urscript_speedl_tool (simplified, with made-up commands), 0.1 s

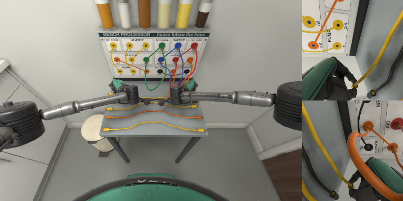R 226 531 436, 71 70 8, -1 -10 100, 0, tips 7 37 124, 16 58 126, 7 44 63, -10 41 57, -22 41 51. L -200 528 433, -70 71 6, 0 9 -100, 0, tips 8 -36 124, 17 -57 126, 6 -45 63, -10 -42 56, -22 -42 51. Base. Head 0 50. Camera 579, 0 80 59, 100 0 0

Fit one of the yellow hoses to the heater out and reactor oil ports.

right: speedl(in_tool([-0.045, -0.199, -0.058, -0.21, 0.04, -0.08]), a=5)
right: rq_move(255)
right: set_thumb([0.000, 0.000, 0.000])
right: set_index([0.000, 0.000, 0.000])
right: set_middle([0.000, 0.000, 0.000])
right: set_ring([0.000, 0.000, 0.000])
right: set_little([0.000, 0.000, 0.000])
left: speedl(in_tool([-0.038, 0.193, -0.056, 0.23, 0.16, 0.11]), a=5)
left: rq_move(255)
left: set_thumb([0.002, -0.017, -0.009])
left: set_index([-0.007, 0.019, -0.002])
left: set_middle([0.000, 0.000, 0.000])
left: set_ring([0.000, 0.000, 0.000])
left: set_little([0.000, 0.000, 0.000])
set_base([0.000, 0.000, 0.00])
set_head([0.00, 0.00])
